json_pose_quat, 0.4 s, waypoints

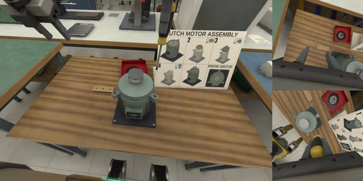R 439 -34 375, 0 0 -100, 96 -29 0, 29. L 468 320 319, 41 2 -91, 3 -100 0, 56. Base. Head 6 51. Camera 116 8 490, 63 7 -78, 11 -99 0
{"right": {"position": [0.439, -0.034, 0.375], "rotation": [0.000, 0.804, 0.595, -0.003], "gripper": 0.029}, "left": {"position": [0.468, 0.320, 0.319], "rotation": [0.005, -0.978, -0.014, -0.207], "gripper": 0.056}, "base": [0.000, 0.000, 0.000], "head": [0.107, 0.888]}

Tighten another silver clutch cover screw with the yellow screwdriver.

{"right": {"position": [0.474, 0.005, 0.374], "rotation": [-0.001, 0.433, 0.901, 0.000], "gripper": 0.000}, "left": {"position": [0.468, 0.320, 0.318]}}
